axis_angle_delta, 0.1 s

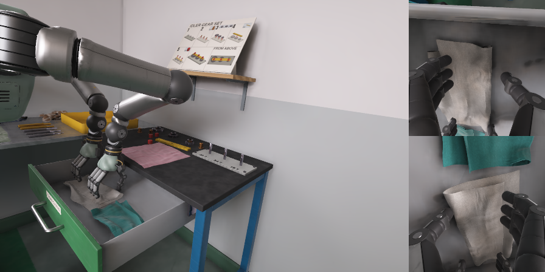R 339 -149 703, -14 4 -99, -97 20 15, 79, tips 0 -49 145, 23 48 147, 0 47 147, -23 47 147. L 373 10 702, -14 3 -99, 97 -22 -14, 79, tips 0 49 145, 23 -48 147, 0 -48 147, -23 -48 147. Base. Camera -159 -790 1153, 87 43 -25, 47 -88 11

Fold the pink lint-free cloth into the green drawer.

right position: 0.0 0.0 0.0; gripper: 8.3; thumb: 0.0 -0.2 0.0; index: 0.0 0.2 0.0; middle: 0.0 0.2 0.0; ring: 0.0 0.2 0.0
left position: 0.0 0.0 0.0; gripper: 8.3; thumb: 0.0 0.2 0.0; index: 0.0 -0.2 0.0; middle: 0.0 -0.2 0.0; ring: 0.0 -0.2 0.0
base: 0.0 0.0 0.0
